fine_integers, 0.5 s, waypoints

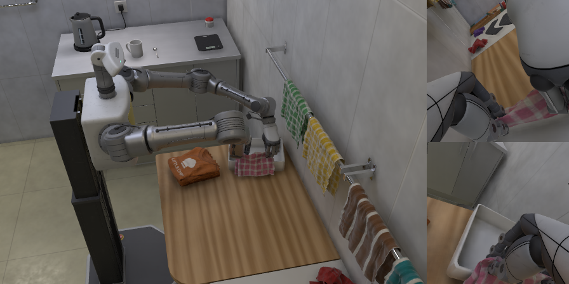R 598 50 98, 0 -2 -100, 46 89 -2, 0, tips 17 42 134, 27 55 135, 5 56 136, -11 52 132. L 723 24 99, -1 -1 -100, -6 100 -1, 0, tips 17 -39 135, 25 -55 136, 6 -53 136, -11 -51 131. Base. Camera 240 -1406 1400, 12 76 -63, 98 -18 -3
59793,5021,9841,7395,30531,-258,0,1715,4218,13421,2745,5450,13532,532,5575,13561,-1123,5242,13169,72326,2385,9852,1018,-31339,179,0,1660,-3896,13459,2452,-5483,13588,598,-5337,13641,-1137,-5134,13147,0,0,0

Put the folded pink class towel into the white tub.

61289,11752,7549,7523,30492,-581,0,2112,7595,11720,2039,3652,12615,539,4434,12965,-1121,5186,13153,73944,9105,7519,1009,-31302,497,0,2153,-7458,11761,2047,-3494,12675,542,-4179,12995,-1137,-5156,13138,17,1,2
